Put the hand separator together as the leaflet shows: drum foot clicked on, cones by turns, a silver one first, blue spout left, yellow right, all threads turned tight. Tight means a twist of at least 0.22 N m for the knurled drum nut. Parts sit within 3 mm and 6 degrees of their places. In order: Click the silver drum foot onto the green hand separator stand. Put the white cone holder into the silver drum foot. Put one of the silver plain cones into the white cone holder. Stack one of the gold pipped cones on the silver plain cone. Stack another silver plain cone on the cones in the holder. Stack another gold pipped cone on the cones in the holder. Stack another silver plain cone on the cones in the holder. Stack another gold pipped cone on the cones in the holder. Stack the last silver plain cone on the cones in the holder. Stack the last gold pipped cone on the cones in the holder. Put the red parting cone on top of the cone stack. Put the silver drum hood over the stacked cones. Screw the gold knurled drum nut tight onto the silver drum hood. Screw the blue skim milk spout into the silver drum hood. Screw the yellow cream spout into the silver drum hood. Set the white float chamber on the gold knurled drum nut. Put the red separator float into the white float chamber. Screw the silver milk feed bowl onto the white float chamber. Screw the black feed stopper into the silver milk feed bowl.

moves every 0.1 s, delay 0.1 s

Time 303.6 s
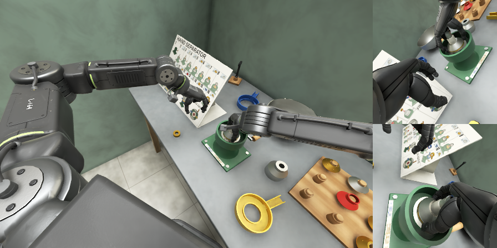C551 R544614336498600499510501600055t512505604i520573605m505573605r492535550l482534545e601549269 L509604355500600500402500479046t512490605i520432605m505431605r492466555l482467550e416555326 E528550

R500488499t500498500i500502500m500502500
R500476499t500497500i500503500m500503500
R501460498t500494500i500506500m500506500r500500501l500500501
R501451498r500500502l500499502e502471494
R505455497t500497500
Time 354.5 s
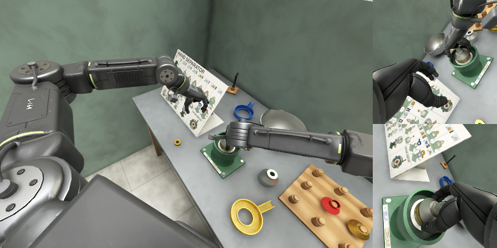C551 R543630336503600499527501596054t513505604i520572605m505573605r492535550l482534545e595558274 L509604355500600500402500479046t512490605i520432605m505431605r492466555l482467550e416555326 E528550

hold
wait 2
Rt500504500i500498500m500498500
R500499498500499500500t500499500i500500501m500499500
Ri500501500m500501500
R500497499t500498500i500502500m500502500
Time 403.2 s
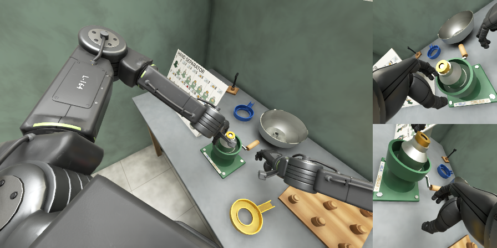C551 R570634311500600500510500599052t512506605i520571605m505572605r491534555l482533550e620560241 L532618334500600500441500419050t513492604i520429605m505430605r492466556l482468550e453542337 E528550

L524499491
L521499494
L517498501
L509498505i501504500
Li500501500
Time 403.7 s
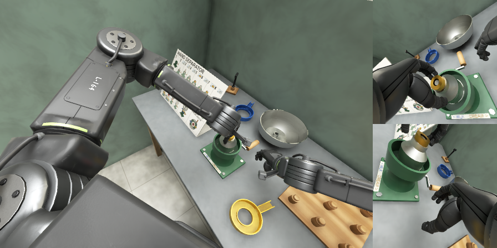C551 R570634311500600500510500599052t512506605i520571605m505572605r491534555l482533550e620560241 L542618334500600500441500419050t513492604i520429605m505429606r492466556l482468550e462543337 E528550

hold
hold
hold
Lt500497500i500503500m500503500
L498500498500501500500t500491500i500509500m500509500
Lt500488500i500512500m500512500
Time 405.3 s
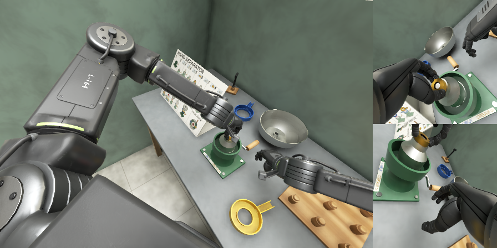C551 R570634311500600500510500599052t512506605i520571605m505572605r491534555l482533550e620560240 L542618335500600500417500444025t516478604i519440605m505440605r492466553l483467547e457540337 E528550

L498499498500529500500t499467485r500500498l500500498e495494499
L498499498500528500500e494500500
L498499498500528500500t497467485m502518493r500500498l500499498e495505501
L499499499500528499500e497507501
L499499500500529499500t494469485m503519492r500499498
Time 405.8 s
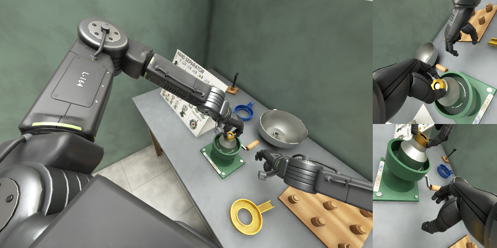C551 R570634311500600500510500599052t512506605i520571605m505572605r491534555l482533550e620560240 L542618335499600500401499485023t519477604i520441605m502441605r492467550l482467544e453538336 E528550

L499499499500529499500
L499499498500528499500t490469485l500499499
L499499498500523500500
L498499500500517500500t488469484i498518493r499499499
L499499502500512500500t488469485i498514495l500499500
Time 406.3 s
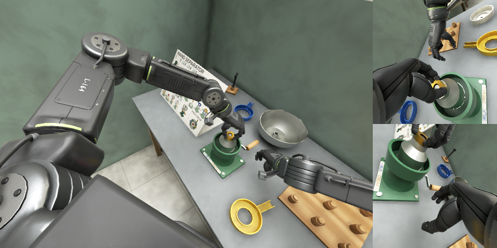C551 R570634311500600500510500599052t512506605i520571605m505572605r491534555l482533550e620560241 L542618335500600500403500525020t521476604i520445605m506441605r492466548l482466543e452546338 E528550

L499499503500510500500
L500499505500510499500t489471485i498510496r500499499
L500499505500511499500
L500499505500516500500
L501498506501522500500
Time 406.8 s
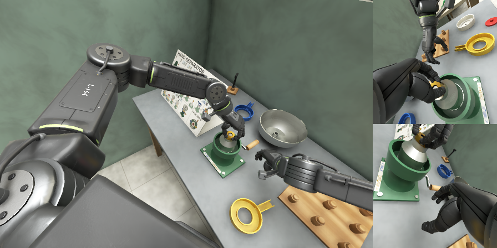C550 R571634311500600500510500599052t512506605i520571605m505572605r491534555l482533550e620560242 L542618335500600500409500542016t519473603i520448604m507441605r492464547l482465543e453551339 E528550

L502498506501526500500t498473487i498512496
L502498506501528500500e519509499
L502499506500528500500t496475487i498515495m498522491e523508499
L502499505500528499500e523504498
L501499505500528499500e526502498
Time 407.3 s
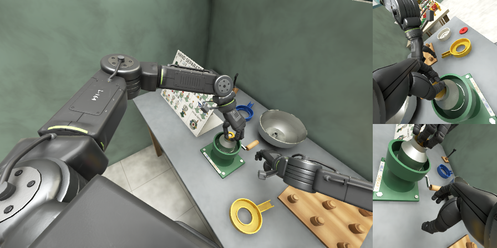C550 R571635312500600500510500599052t512506605i520571605m505572605r491534555l482533550e620561242 L542619335499600500431500573005t526463600i520449604m507444605r492464547l482465543e459557339 E528550

L501498505501528499500t490487494i497512495m497517493e526499497
L499499505501528500500t492498500i497510496m497513495e527498496
L497499505501528500500t493504503i498509497m498510496e528493495
L498500504501528500500t493509505i499507498m499507497e532489494
Re500502500 L498500504501526500500t494513506i500505499m500505498e534481492
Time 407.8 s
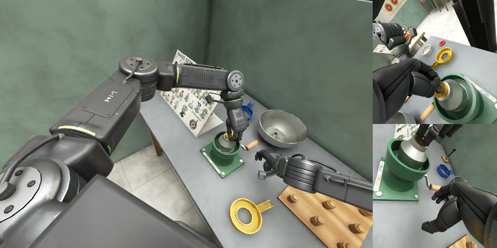C550 R570635311500600500510500599052t512506605i520571605m505572605r491534555l482533550e620561242 L543619335500600500469500595000t520453596i519448605m505448605r492464547l482465543e470557337 E528550

L498500504501518500500t494515507i499504499m500504499e525484494
Lt495517507i500504499m500502499e513490496
Li499504499r500500501l500501501
Lt496515506r500500502
Ll500501502
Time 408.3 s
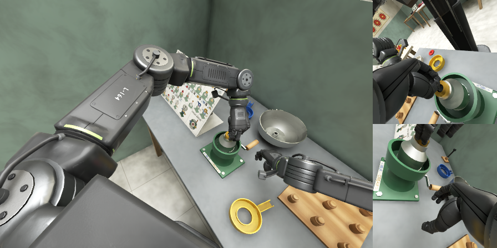C550 R570634311500600500510500599052t512506605i520571605m505572605r491534555l482533550e620560242 L543617335501600500493500600000t517457598i520446606m505447605r492464547l482465543e478550335 E528550

L499500500500500500500t497510504i499507498m500505498
Lt497509504i500508498l501500500
Lt497506504i500509498m500507498r500500499
Lt497505503l500499498
L498501502i499507498l500500499
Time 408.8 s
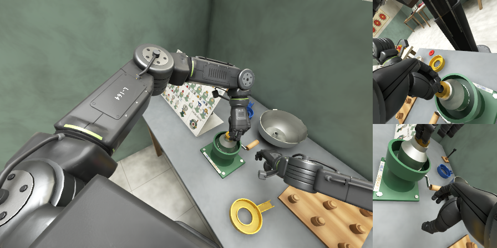C551 R570634311500600500510500599052t512506605i520571605m505572605r491534555l482533550e620560241 L543617335501600500493500600000t516460599i520447606m505449605r492464549l482466544e479550335 E528550

L498503503t497510503i499502499m500500499l500500501
L497504505501499500500t497521504i500492500m500490500r500500501l501502502
Lt497530505i500483500m500481501r500502506l501502504
Lt498528504i501483500m500481501r500501504l500501505
L497503502500497501500t498529503i499487499m500487500
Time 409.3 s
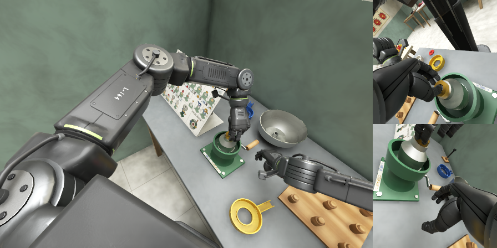C551 R570634311500600500510500599052t512506605i520571605m505572605r491534555l482533550e620560241 L543617335501600500492500600014t514468601i520441606m505442605r492465549l482467545e479550335 E528550

L497503503500494500500t498533502i499495499r500500502
L497503504500488500500t498536501i499499500m500499500l500500502
L497503505500484500500t498539500
L497503506500480500500t499542499r500500502
L496504506500478500500t499544497e482496504
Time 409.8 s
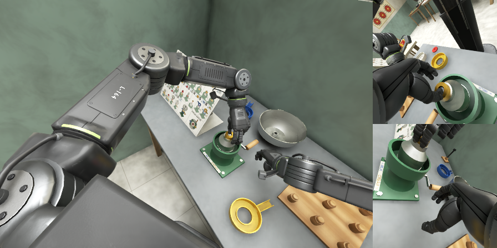C550 R570634312500600500510500599052t512506605i520571605m505572605r491534555l482533550e620560242 L543617335500600500480500598033t513474602i520429605m505429605r492466554l482467550e475550337 E528550

L496504507500477500500t500546496e480498504
L495505507500477500500t501545496e478501504
L495506508500478500500t503543495e479502503
L494507508500478500500t504541495e481502503
L494507508500477500500t506540495e481498502
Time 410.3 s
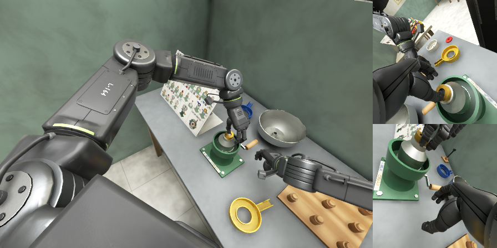C550 R570634312500600500510500599052t512506605i520571605m505572605r491534555l482533550e619560243 L544616335500600500449500586036t511477605i520429606m505429606r492466555l482467550e467548339 E528550

L493507507499477500500t507539496e483497502
L492506506499477500500t508538497e485493501
L492506505499477500500t508537497
L492506504500477500500t510535498
L492506503500477500500t510534498
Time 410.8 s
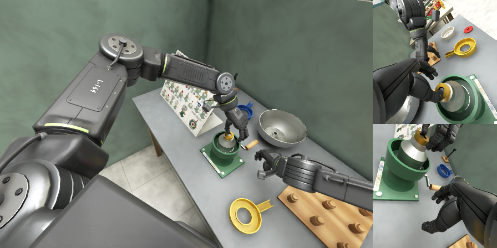C550 R570634312500600500510500599052t512506605i520571605m505572605r491534555l482533550e619560242 L544616336500600500423500564033t512475603i520429606m505429606r492466555l482467550e459545339 E528550

L491506502500477500500t509532498e489491499
L491506501499477500500t508531499e492491499
L492506500499478500500t507530499e496487498
L493506499499478501500t505527500e502483497
L498502499500478500500t500504501e509478495
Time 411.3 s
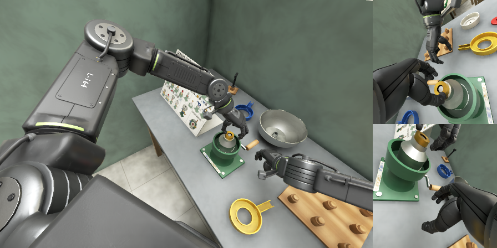C551 R570634311500600500510500599052t512506605i520571605m505572605r491534555l482533550e619560241 L543617336500600501406500534052t517493603i520429606m505429606r492466555l482467550e456539337 E528550

L501499498500478500500t496492502e515470492
L501499497500480500500t496490502e523464488
L499499498500482500500e525467487
L498499498500483500500t497497501e515482492
L498500497500482500500t498498500
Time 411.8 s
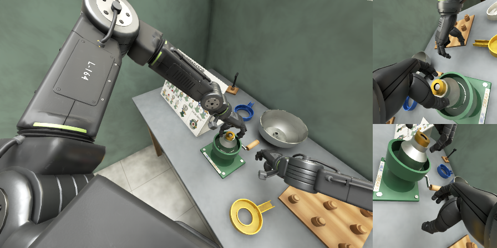C551 R570634311500600500510500599052t512506605i520571605m505572605r491534555l482533550e620560241 L543618335500600500400500502052t515494604i520429606m505429606r492466555l482467550e463525333 E528550

L499500498500480500500
L499499501500478499500
L500498502501478499500
L500499500501478499500
L500499499501478500500
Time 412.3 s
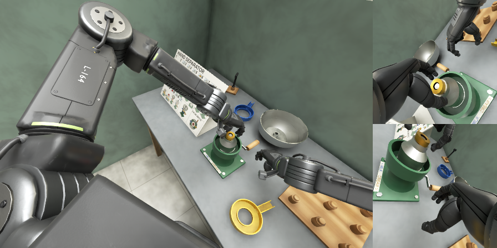C551 R570634311500600500510500599052t512506605i520571605m505572605r491534555l482533550e620560240 L543618335500600500404500472050t513492604i520429606m505429606r492466555l482467550e458533335 E528550

L500499499500478499500
L499499499500478499500
L499500499500478500500
L499500499500478500500
L500500498500479500500
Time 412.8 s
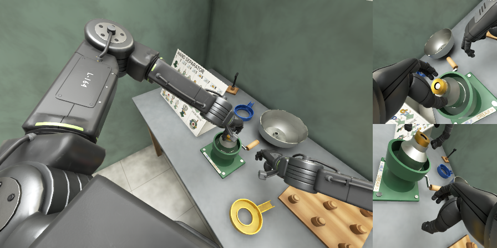C551 R570634311500600500510500599052t512506605i520571605m505572605r491534555l482533550e620560241 L543618335500600500420500441050t513492604i520429606m505429606r492466555l482467550e457539337 E528550

L500500498500480500500
L499500499500484500500
L499499499501488500500e511499499
hold
hold
